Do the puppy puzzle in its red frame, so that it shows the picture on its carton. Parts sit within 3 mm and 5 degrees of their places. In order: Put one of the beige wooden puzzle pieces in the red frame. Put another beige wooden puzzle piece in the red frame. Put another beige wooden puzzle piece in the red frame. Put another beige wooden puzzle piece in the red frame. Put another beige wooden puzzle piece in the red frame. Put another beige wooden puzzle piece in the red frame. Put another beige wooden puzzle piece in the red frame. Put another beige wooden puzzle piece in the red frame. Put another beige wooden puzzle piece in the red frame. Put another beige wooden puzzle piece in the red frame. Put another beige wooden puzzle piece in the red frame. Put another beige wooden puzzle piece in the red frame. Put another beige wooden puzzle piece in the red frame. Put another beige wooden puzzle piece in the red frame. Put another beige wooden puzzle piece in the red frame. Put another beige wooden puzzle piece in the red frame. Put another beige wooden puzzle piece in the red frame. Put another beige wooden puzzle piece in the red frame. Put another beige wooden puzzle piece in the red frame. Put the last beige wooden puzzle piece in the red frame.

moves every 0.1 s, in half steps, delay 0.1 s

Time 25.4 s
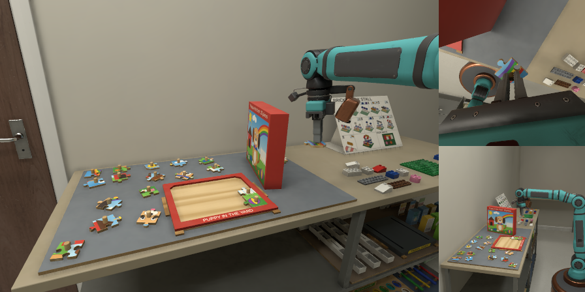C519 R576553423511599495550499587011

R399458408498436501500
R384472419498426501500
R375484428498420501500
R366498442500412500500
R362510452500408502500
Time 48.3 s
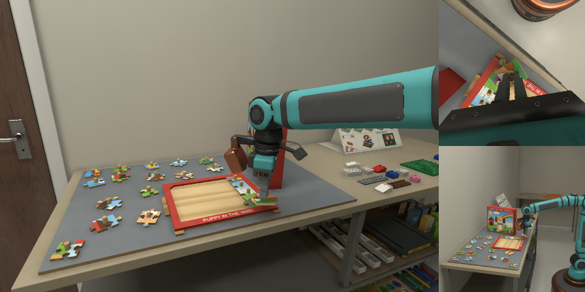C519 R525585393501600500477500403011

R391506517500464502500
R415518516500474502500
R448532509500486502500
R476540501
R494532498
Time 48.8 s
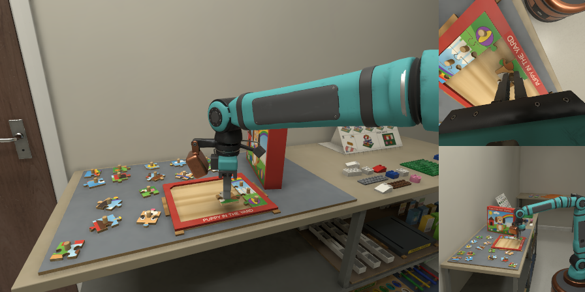C519 R505590396500600500500500400011

hold
hold
hold
R500500498
R500504498
R500510498
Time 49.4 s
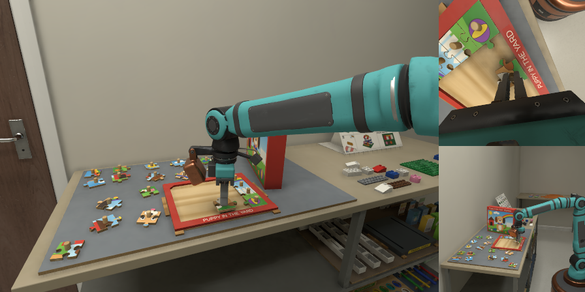C519 R505593396500600500500500400011

R500514498
R502510498
R502504498
hold
hold
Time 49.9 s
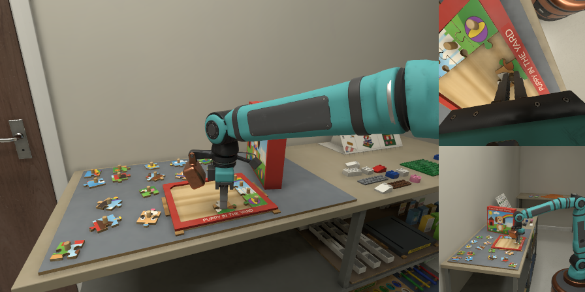C519 R504595396500600500500500400011

R502498500500500500518
hold
hold
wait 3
R500474500
R496454508
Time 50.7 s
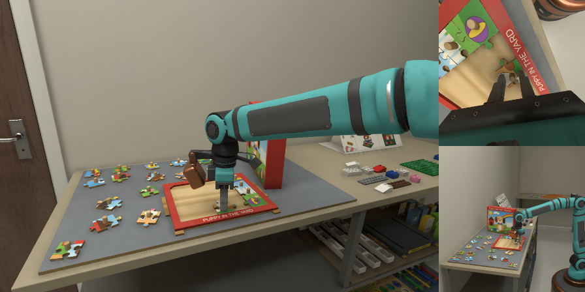C519 R504596396500600500500500400029

R480452538500500504500
R462470572500498510500
R444488604500496514500
R435494620500496514500
R430496625500496516500
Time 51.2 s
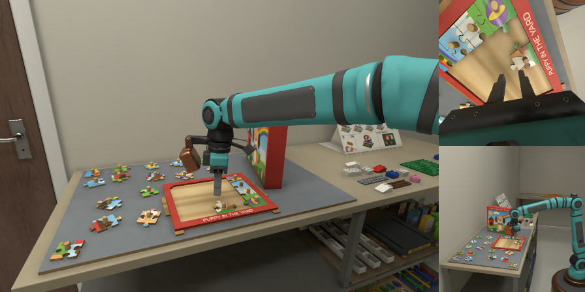C519 R497588410494600499502500400029

R431498629502496516500
R431498628502496516500
R432496628501498516500
R431496627499498518500
R433496627501496518500
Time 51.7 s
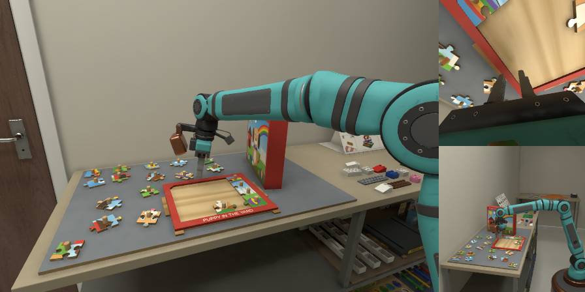C519 R480588440482598499504499400029

R432498627501496518500
R429498627501496516500
R432498622499496516500
R436498616499496516500
R447496598501498514500
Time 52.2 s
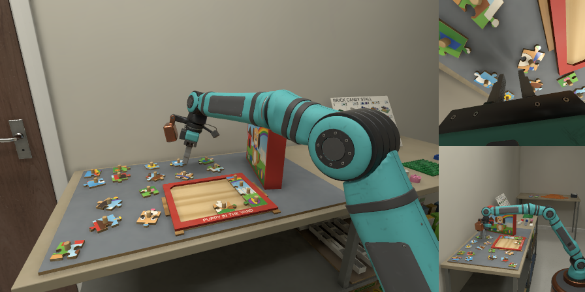C519 R464588469470595497508499400029

R458496579501498510500
R474494546
R488496519500500504500
hold
hold
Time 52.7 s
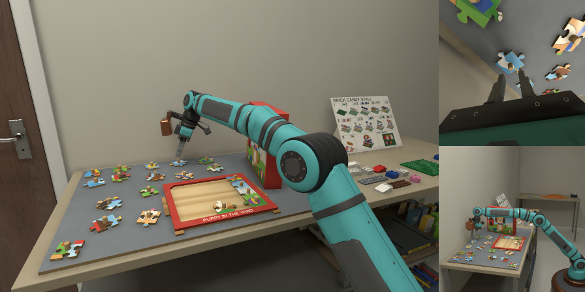C519 R457588483465593496509500400029

hold
R502522500
R502542500
R502542500
R502524498
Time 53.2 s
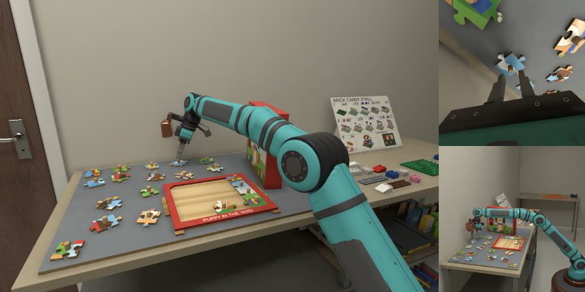C519 R457593483464593496509499400029

hold
R502500496
hold
R502498498502500500472
hold
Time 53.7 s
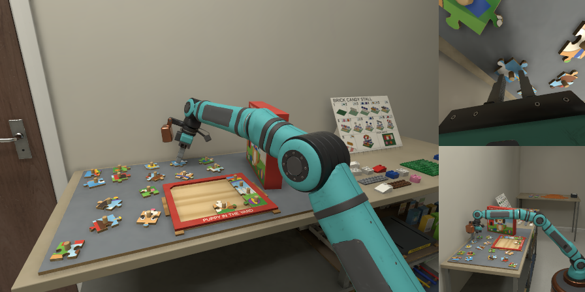C519 R457596483464593497508500400027

hold
hold
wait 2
R502472498
R503450492
R513436469500502500500
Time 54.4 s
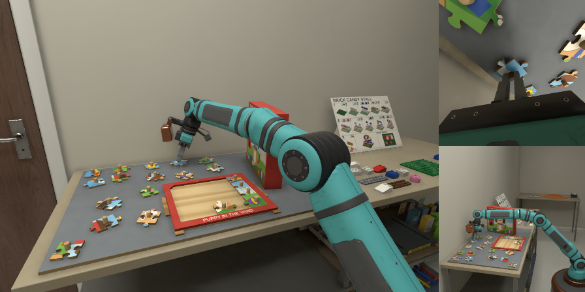C519 R457592483464593497509500400011

R523442442500506500500
R537458411500508500500
R546476391500510500500
R549492381500512500500
R549496378500512500500
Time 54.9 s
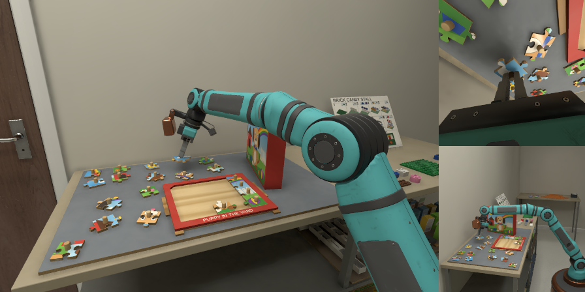C519 R465585464464593500502500400011

R548496379500512500500
R550496380500512500500
R548496387498512500500
R544498396498510500500
R535506414498508500500
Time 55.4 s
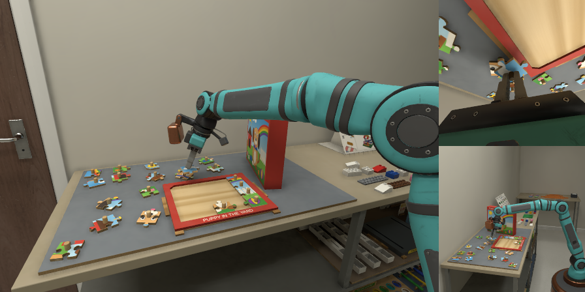C519 R475585438464593503492500400011

R527516432500506500500
R518532458
R510540479
R503530494
R502514498
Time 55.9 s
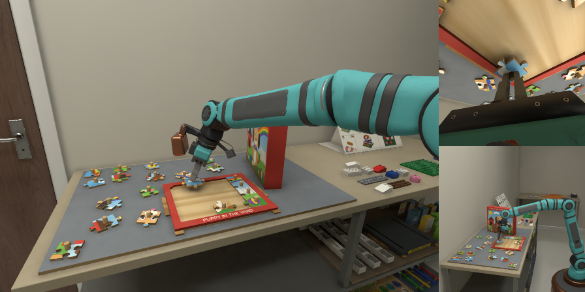C519 R479592428464593504490500401011

hold
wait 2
R502498498
R504500496
R504508496
R504512498
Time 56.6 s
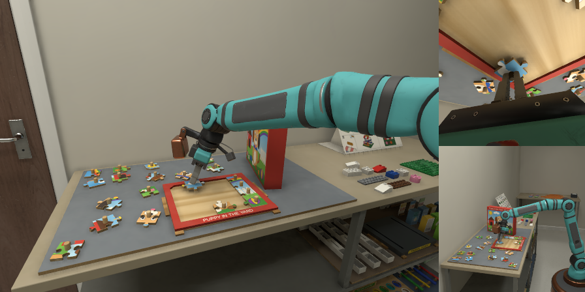C519 R479593428464593504490500401011

R502510498
hold
R502498498
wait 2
R502498498500500500518
hold
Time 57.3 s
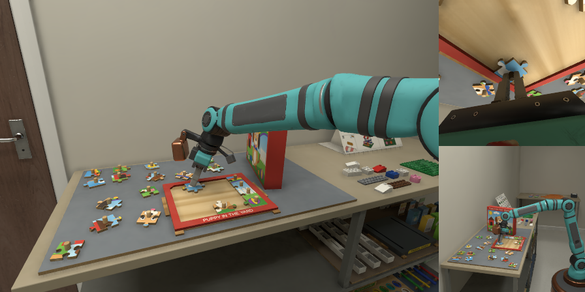C519 R479595428464593504490500401011

hold
hold
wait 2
R500474500
R493454507
R471454527500498500500
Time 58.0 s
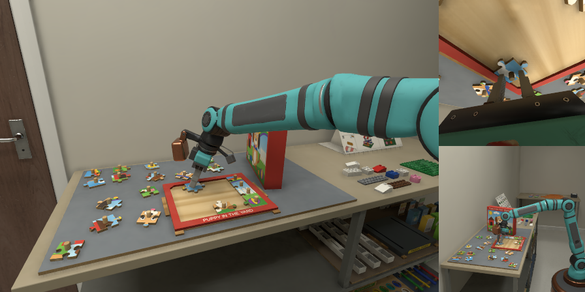C519 R479593428464593504490500401029

R445472552500494500500
R421492574500492500500
R409498584500490500500
R404498589500488500500
R401496590500488500500
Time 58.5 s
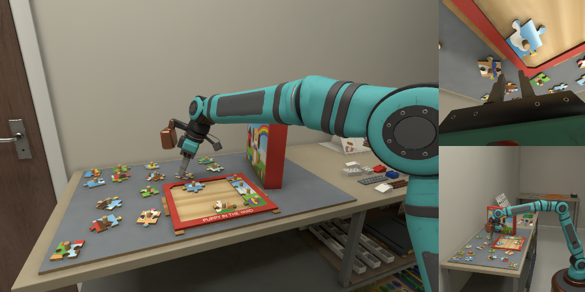C519 R464588442464593501495500400029

R401498592500488500500
R403498590502488502500
R408498588502488502500
R412496580502490502500
R425498569500492502500
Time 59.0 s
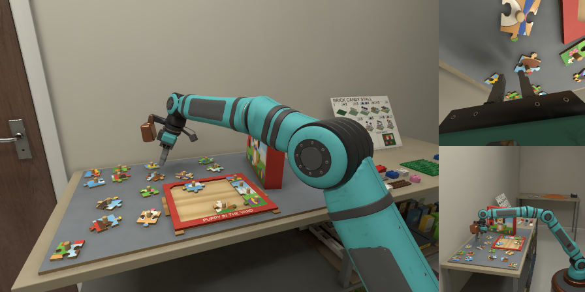C519 R441588463465594498505500400029

R441498555500494502500
R466498534
hold
hold
hold
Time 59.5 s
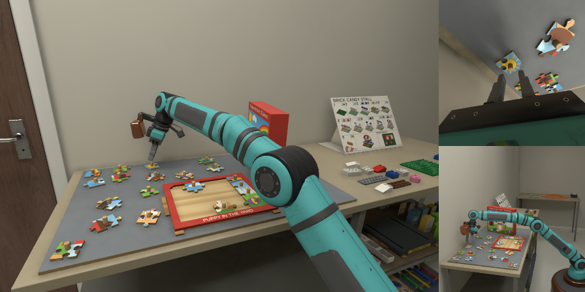C519 R431589473464593497508500400029

hold
R500520498
R500540498
R500542498
R502524498
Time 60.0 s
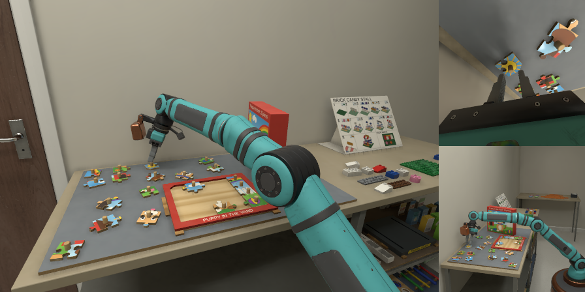C519 R431593473464593497508500400029

R502506498
hold
hold
R502498498500498500472
hold
hold
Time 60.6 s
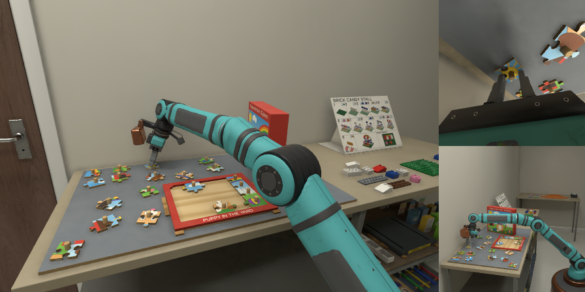C519 R431596473464593497509500400012

hold
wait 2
R502472498
R505450494500504500500
R516438477500522500500
R532444457500542500500
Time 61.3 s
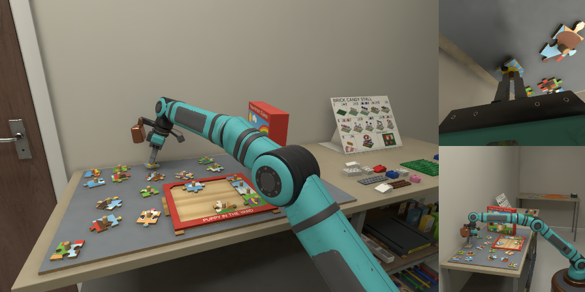C519 R431591473464593497507500400011

R547458436502562500500
R558474424502576500500
R565490415502586500500
R571496409502594499500
R572496404500596500500
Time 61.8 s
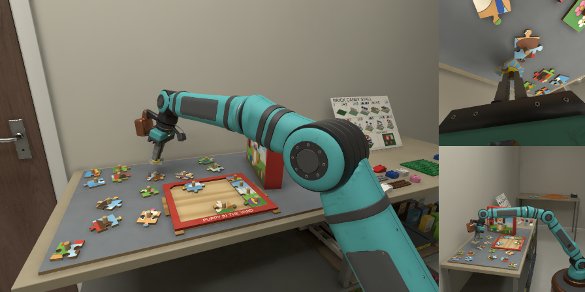C519 R442585457468593516454500411011

R572496404499598498500
R571496405499596498500
R568496408500592497500
R563496417501584498500
R556498428501574498500
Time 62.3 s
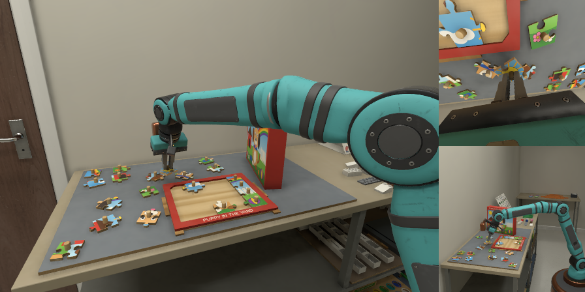C519 R458585436488593534406500466011

R546504441500562500500
R537514451498548500500
R524528468498530500500
R514542482
R506534494
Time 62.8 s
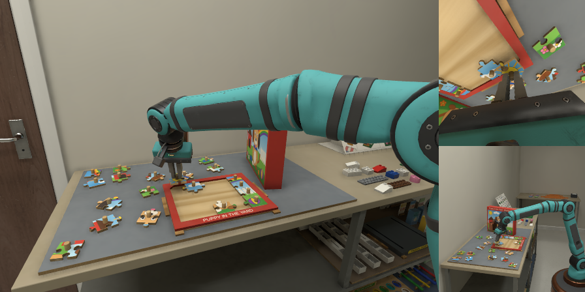C519 R467588425502593536400500505011

hold
R502500498
hold
hold
R502498496500502500500
R502500496
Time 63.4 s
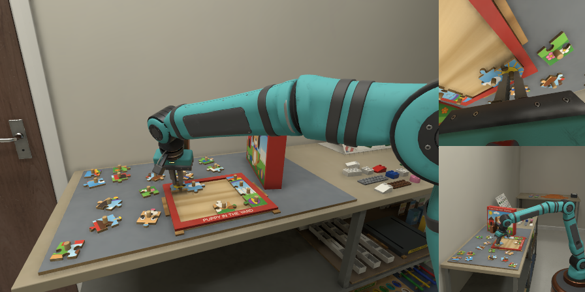C519 R467592424502593536400500506011

R502508496
R502512498
R502510498
hold
R502498498
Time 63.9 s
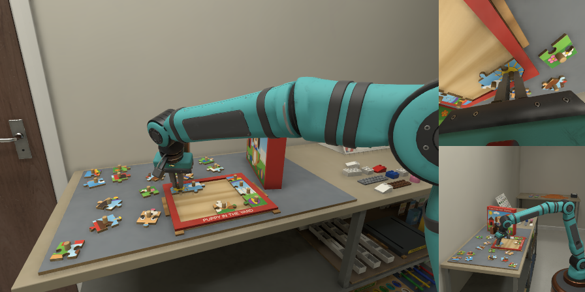C519 R467594424502593536400500507011

hold
hold
R502498498500500500518
hold
hold
hold
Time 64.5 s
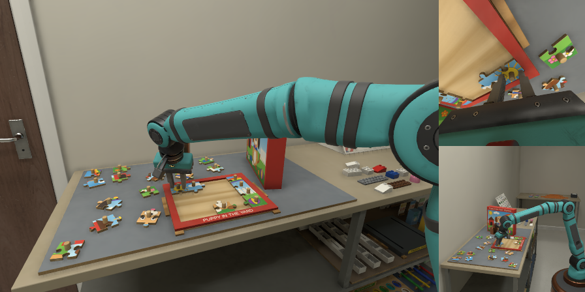C519 R467595424502593536400500507029

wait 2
R498474500
R490454503
R463452512504492500500
R429472525508484499500
R396490536510476499500
R379496541512472500500
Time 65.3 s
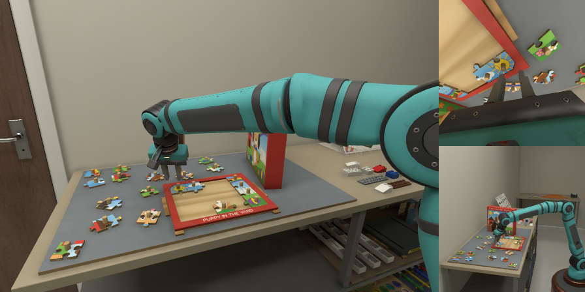C519 R459588427500592538400500501029

R373496544514470502500
R371496544514470503500
R370496544514470504500
R369496546514470504500
R370496545513470505500
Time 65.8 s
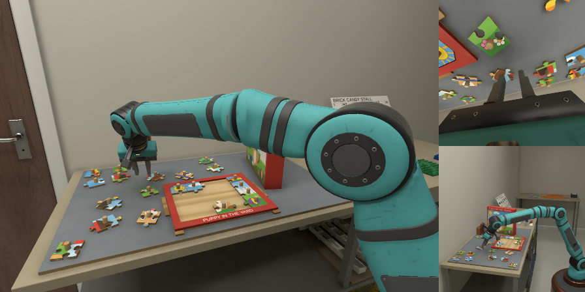C519 R429588438490588546403501478029

R369496545513470505500
R370496544513470506500
R371496545514470507500
R376494544513472510500
R384494541512474508500
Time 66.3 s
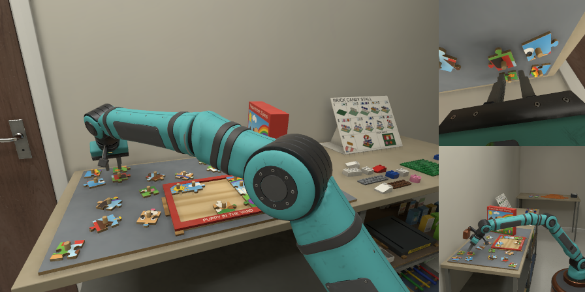C519 R399588448476583550410501456029

R401496534510476507500
R421496526508480507500
R453494515
hold
hold
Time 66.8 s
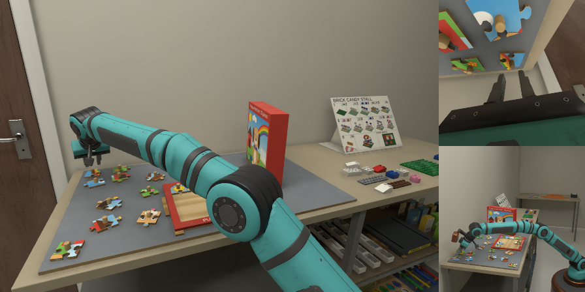C519 R380588455465579550418500443029

hold
R501498498
R501502498
R501520498
R501538498
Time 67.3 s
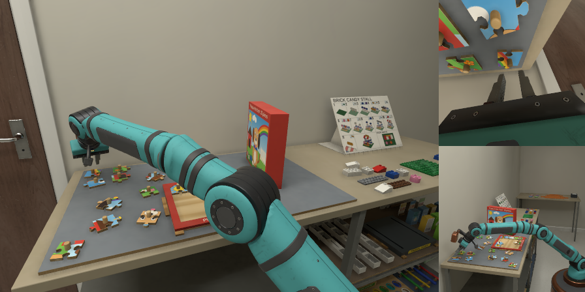C519 R380588455465579550418500443029

R501540498
R501526498
hold
hold
hold
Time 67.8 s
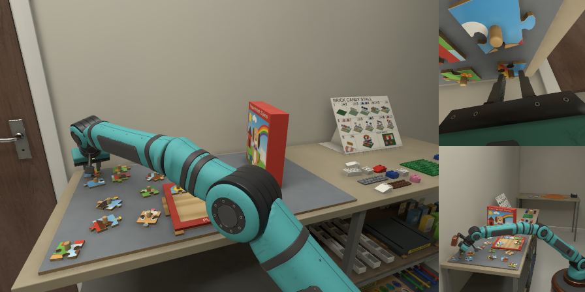C519 R379595455465579551418500443029

R501496498500500500472
hold
hold
hold
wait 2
R507474497
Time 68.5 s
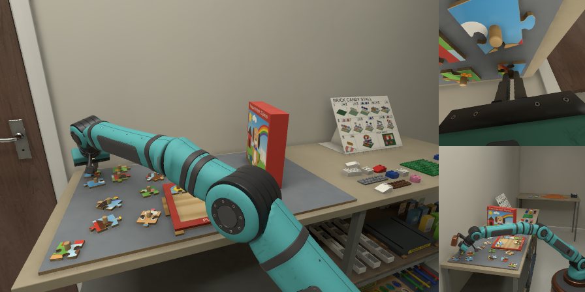C519 R379595455465579550418500443010

R517450497
R545434492500512500500
R577436488500524500500
R612456484500538500500
R635478481500546500500
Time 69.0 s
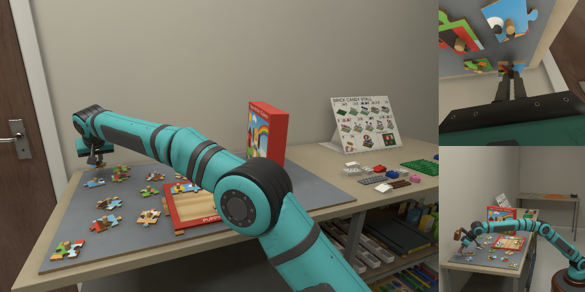C519 R391584454471579554411500454010

R649492479501552498500
R653496479501554498500
R653498478501554498500
R654498478500554498500
R655498478500554498500
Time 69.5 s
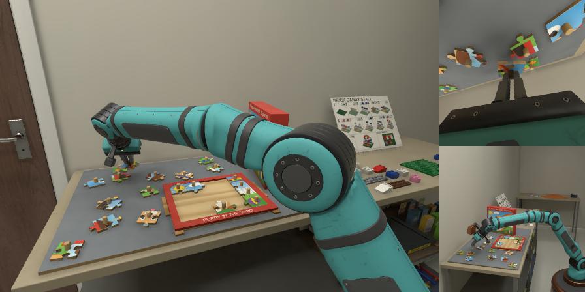C519 R425584449495579562400499493010

R654496479498554498500
R654496478498554498500
R653496477500554498500
R654496476500554498500
R653498477499554498500
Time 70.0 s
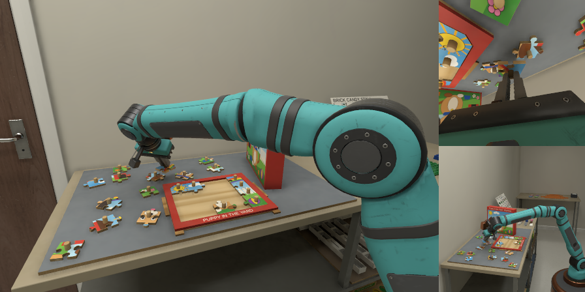C519 R460584444521579558406499534010

R653498477499554498500
R650498477499554498500
R643496477499552498500
R635498478499548498500
R611504482500540500500
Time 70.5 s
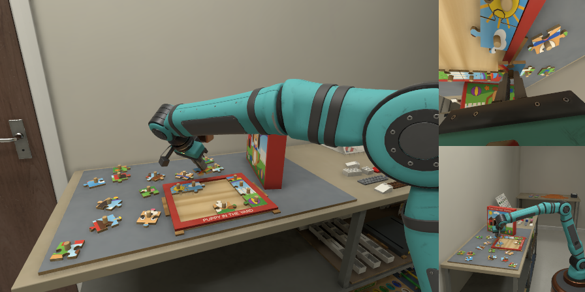C519 R493584440542579545427500568010

R587516487500530500500
R552532491499518499500
R528542495
R510534498
hold
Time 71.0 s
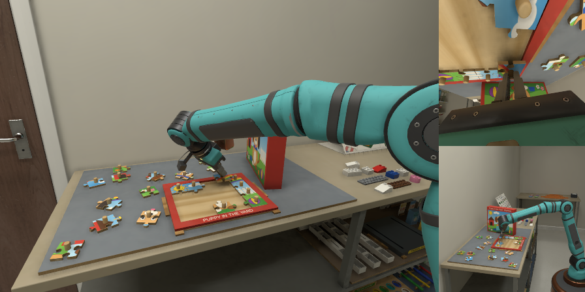C519 R505591438548579539437500578010

hold
hold
R500498497
R500502497
R500508497
R501514498
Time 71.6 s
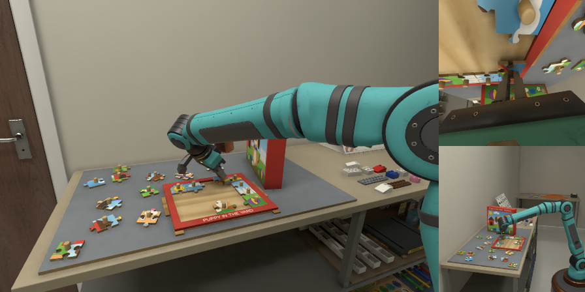C519 R505592438548579538437500578010

hold
hold
R503498497
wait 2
R501498498500500500519
hold
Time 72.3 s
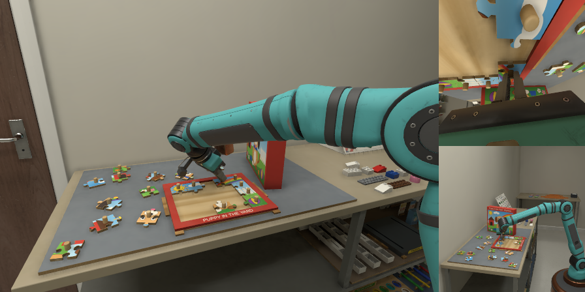C519 R505594438548579539437500578010

hold
hold
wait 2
R502474501
R498454509500500503500
R489454540494502511500
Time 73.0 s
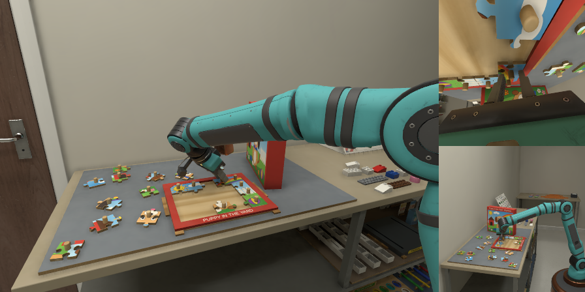C519 R504592438548579539437501578029

R477474574486502517500
R466494609480504525500
R460500624476504530500
R459498630477506533500
R457496631477506533500
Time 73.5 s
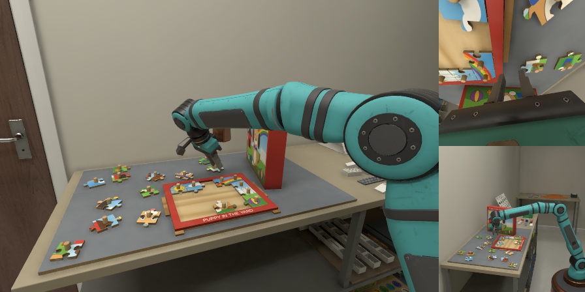C519 R497588459535590526439501579029

R459498627479504531500
R461498620480504530500
R467502602483504527500
R476504581486504522500
R486504547
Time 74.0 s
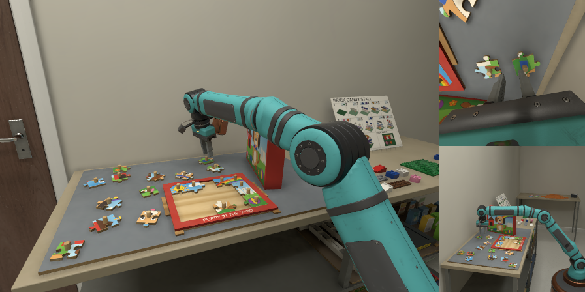C519 R488588486514599509442500582029

R495498518
hold
hold
hold
R502522497
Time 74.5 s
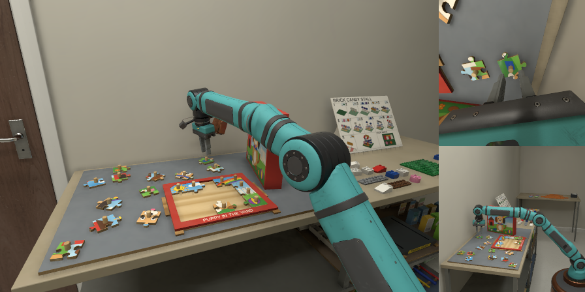C519 R487589490510599507443500582029

R503542495
R503544495
R502526497
R502508497
hold
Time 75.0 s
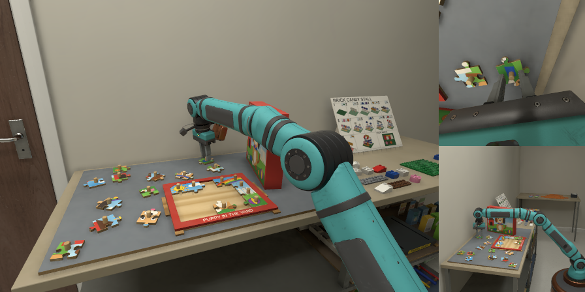C519 R487596490510599507443500582029

hold
R501496498499500502471
hold
hold
hold
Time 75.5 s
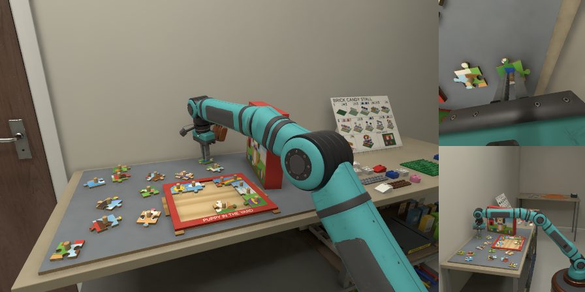C519 R487596490510599507443500582011

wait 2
R503474495
R503450485
R505436455500504500500
R507438420500506500500
R509458385501510498500
